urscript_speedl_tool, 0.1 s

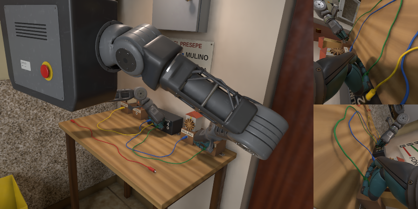R 255 517 924, 40 83 39, -70 0 72, 2, tips 18 34 106, 20 57 108, 7 45 62, -10 43 56. L 42 518 1145, 27 84 47, -69 -18 70, 2, tips 19 -35 106, 19 -58 108, 7 -45 62, -10 -44 55. Base. Camera 1308, 2 32 95, 100 -6 0

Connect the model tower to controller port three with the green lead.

speedl(in_tool([0.000, 0.000, 0.000, 0.00, 0.00, 0.00]), a=5) # right
rq_move(255) # right
set_thumb([0.002, 0.020, -0.010]) # right
set_index([0.000, -0.010, -0.011]) # right
set_middle([0.000, 0.000, 0.000]) # right
set_ring([0.000, 0.000, 0.000]) # right
speedl(in_tool([-0.010, -0.003, 0.000, 0.00, 0.00, 0.00]), a=5) # left
rq_move(255) # left
set_thumb([0.003, -0.019, -0.010]) # left
set_index([0.003, 0.019, -0.011]) # left
set_middle([0.000, 0.000, 0.000]) # left
set_ring([0.000, 0.000, 0.000]) # left
set_base([0.000, 0.000, 0.00])
